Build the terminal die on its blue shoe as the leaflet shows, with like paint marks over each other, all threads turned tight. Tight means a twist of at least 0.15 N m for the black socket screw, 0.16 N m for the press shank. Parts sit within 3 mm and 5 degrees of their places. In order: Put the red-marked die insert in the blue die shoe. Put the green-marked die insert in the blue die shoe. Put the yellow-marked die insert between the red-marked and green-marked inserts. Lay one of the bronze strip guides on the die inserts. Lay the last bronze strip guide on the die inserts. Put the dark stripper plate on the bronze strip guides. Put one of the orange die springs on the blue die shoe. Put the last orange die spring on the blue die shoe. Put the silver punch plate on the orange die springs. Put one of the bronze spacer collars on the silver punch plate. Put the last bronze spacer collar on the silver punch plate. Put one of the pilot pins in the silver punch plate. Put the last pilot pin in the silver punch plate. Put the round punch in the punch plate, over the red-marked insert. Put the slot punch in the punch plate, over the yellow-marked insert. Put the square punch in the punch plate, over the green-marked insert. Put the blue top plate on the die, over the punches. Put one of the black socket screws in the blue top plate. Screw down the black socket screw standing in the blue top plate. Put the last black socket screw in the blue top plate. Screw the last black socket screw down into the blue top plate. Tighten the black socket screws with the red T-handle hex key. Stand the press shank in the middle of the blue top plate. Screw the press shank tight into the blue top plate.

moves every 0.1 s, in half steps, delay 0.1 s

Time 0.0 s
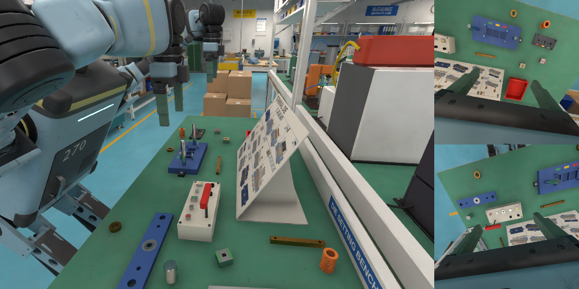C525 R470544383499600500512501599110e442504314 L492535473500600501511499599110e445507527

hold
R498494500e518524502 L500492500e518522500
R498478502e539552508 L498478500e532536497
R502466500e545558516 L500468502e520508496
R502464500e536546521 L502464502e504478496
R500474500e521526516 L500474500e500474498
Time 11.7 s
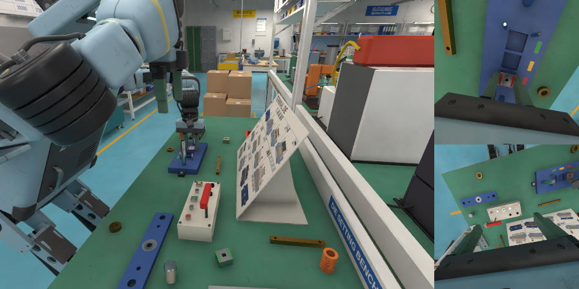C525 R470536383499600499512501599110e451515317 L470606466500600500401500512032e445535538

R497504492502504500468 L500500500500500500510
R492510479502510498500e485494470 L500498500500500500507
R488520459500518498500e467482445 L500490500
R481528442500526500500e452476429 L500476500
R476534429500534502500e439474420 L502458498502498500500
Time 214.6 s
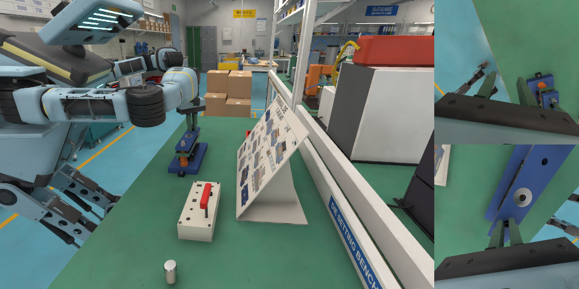C525 R471587471500600500414500450012e450540397 L447574519500600500580500440045e404527583

R500502502500562500500
R500502502500550500500e500494500
R500502502502530500500
hold
hold
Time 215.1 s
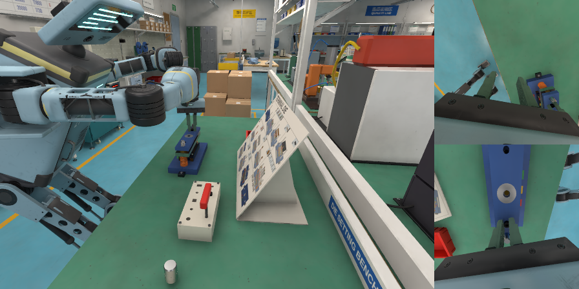C525 R471587471500600500400500490012e450539397 L447574519500600500580500440045e404527583

R500500500500500500500
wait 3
R500500500500500500510
R500500500500500500508
hold
hold
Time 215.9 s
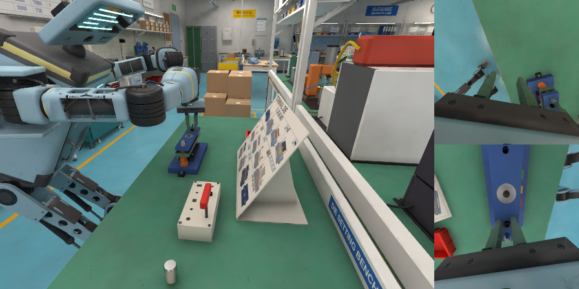C525 R471587471500600500400500491020e451539397 L447574519500600500580500440045e404527583

hold
R500492502
R502482502
R507476493
R514474480500500498519
R524478461500490498500
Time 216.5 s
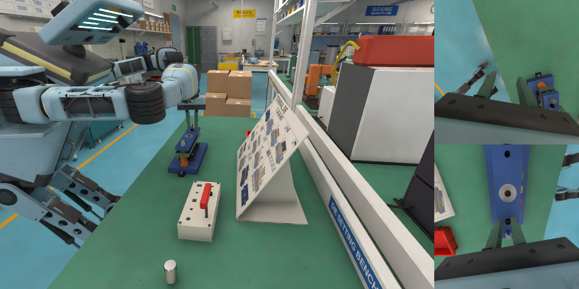C525 R472583470500600500400500491020e451537397 L447574519500600500580500440045e404527583

R530484443500478500500
R533492426500470500500
R532496418500466500500
R526500415500464500500
R521504413500464500500
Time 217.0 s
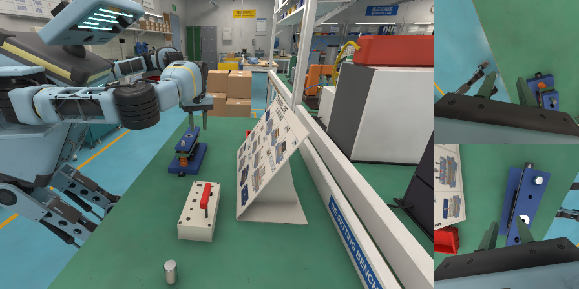C525 R481580450500600501407500464039e449536380 L447574519500600500580500440045e404527583

R517508412498464500500
R515508412498464500500
R511510412500464498500
R509512411500464498500
R509514413500464500500
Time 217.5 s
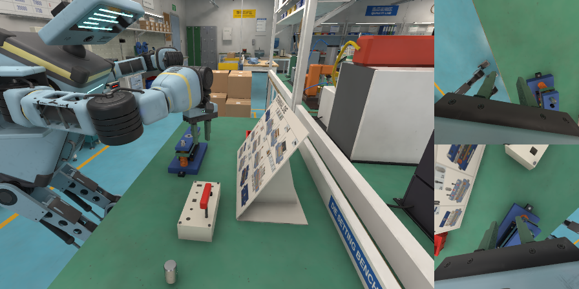C525 R484582428500600500422501437039e444538365 L447574519500600500580500440045e404527583

R511516412498464500500
R511518412498464500500
R509518413500464500500e467502449
R511518412500466500500e467498453
R515518414500466498500
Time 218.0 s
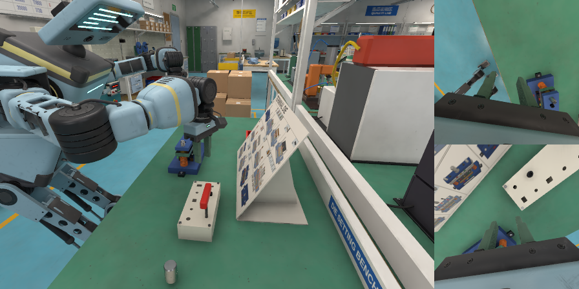C525 R487587402500600501450500413039e433540347 L447574519500600500580500440045e404526583

R518520418498474498500
R518520424498484500500
R518520436500492500500
R517520448
R511518467
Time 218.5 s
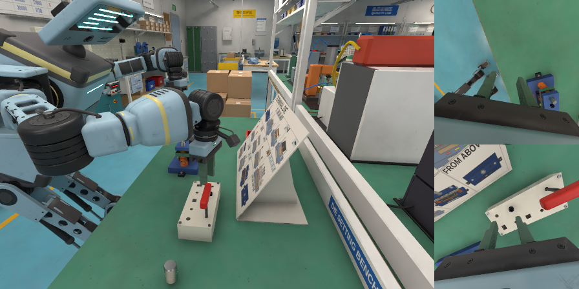C525 R491592384500600501463501407039e428541341 L447574519500600500580500440045e404527583

R506514483
R504508496
R502504500
hold
hold
hold
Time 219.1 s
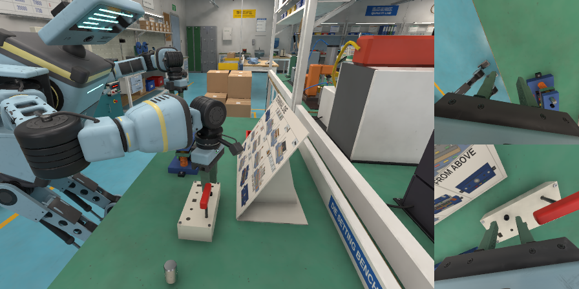C525 R492595381500600500463500407039e427542340 L447574519500600500580500440045e404527583

R500508500
R502518500
R502526498498500500500
R502526500
R500520500
R500514500
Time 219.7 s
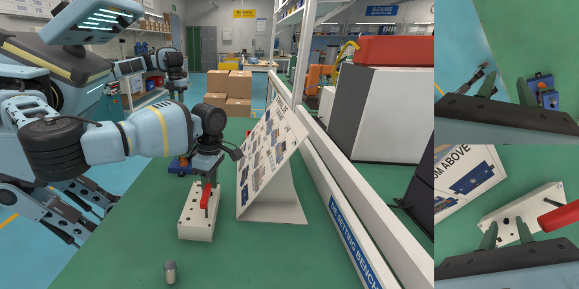C525 R493600381500600500463500407039e427545340 L447574519500600500580500440045e404527583

hold
hold
R500500500500500500461
hold
hold
